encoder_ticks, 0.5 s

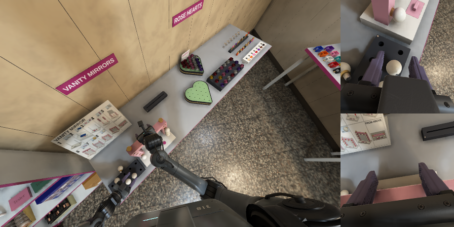R joints -3 -9 -50 100 35 -62 155, 411 132 279, 51 35 -78, 57 -82 0, 80. L joints -9 62 -88 95 41 7 37, 152 272 94, 59 -49 -64, -64 -77 0, 51. Torso joints 740. Base. Head -10 68. Camera 216 -10 988, 37 -6 -93, -17 -98 0
2013,1949,1480,3188,2449,1345,3815,80,1945,2753,1050,3124,2514,2128,2466,51,740,0,0,2048,1934,2822

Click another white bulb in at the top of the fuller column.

2009,1954,1478,3189,2453,1343,3814,80,1943,2667,1068,2986,2503,2172,2496,47,740,0,0,2048,1935,2822
